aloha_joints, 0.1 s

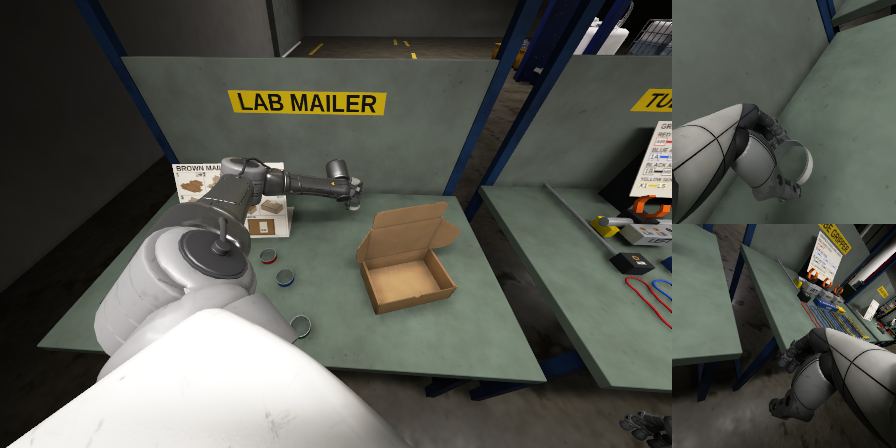R joints 16 77 -53 134 15 -62 82, 487 -348 978, 0 0 -100, 100 -9 0, 50, tips 13 18 134, 25 84 136, 7 84 135, -11 84 131. L joints 42 63 -64 75 48 -36 50, 723 525 921, 0 1 -100, -99 -17 0, 53, tips 12 -8 134, 26 -78 136, 6 -77 136, -11 -70 131. Torso joints 865. Base. Camera 114 56 1565, 51 48 -72, 69 -73 0
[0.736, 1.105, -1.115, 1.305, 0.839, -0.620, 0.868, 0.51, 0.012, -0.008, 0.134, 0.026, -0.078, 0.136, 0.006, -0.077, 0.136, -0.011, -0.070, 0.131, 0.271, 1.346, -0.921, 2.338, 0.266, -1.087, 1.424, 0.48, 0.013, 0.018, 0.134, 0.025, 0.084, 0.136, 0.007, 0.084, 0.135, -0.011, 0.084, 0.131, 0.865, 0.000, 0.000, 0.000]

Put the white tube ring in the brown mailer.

[0.642, 1.180, -1.065, 1.523, 0.703, -0.679, 1.017, 0.37, 0.013, -0.031, 0.132, 0.024, -0.064, 0.132, 0.006, -0.068, 0.133, -0.011, -0.070, 0.131, 0.273, 1.345, -0.921, 2.337, 0.267, -1.087, 1.423, 0.48, 0.013, 0.018, 0.134, 0.025, 0.083, 0.135, 0.007, 0.084, 0.135, -0.011, 0.084, 0.131, 0.865, 0.000, 0.000, -0.001]
